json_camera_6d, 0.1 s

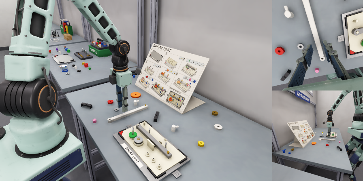R -66 71 840, 1 89 46, 54 39 -75, 34. Base. Camera 525, -1 -88 -47
{"arm": {"position": [-0.066, 0.071, 0.840], "rotation": [0.845, -0.253, 0.472, 0.535, 0.386, -0.751], "gripper": 0.034}, "base": [0.000, 0.000, 0.000]}

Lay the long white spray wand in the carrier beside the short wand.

{"arm": {"position": [-0.064, 0.075, 0.842], "rotation": [0.844, -0.253, 0.473, 0.536, 0.384, -0.751], "gripper": 0.034}, "base": [0.000, 0.000, 0.000]}
